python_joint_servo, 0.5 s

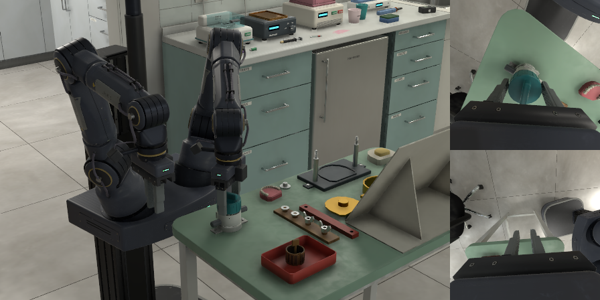R joints -23 8 -34 89 -16 81 93, 411 -347 1027, 1 0 -100, -98 20 -1, 23. L joints -50 44 -9 82 -9 68 63, 410 -97 927, 0 0 -100, -28 96 0, 69. Torso joints 426. Camera 1432 -1236 1742, -62 68 -40, 74 67 -1
right.servo_j([-0.400, 0.134, -0.591, 1.550, -0.271, 1.409, 1.626])
right.gripper.move(0.023)
left.servo_j([-0.876, 0.767, -0.165, 1.437, -0.153, 1.185, 1.097])
left.gripper.move(0.069)
torso.move(0.426)

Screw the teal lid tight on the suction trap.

left.servo_j([-1.039, 0.802, -0.424, 1.438, 0.034, 1.177, 2.033])
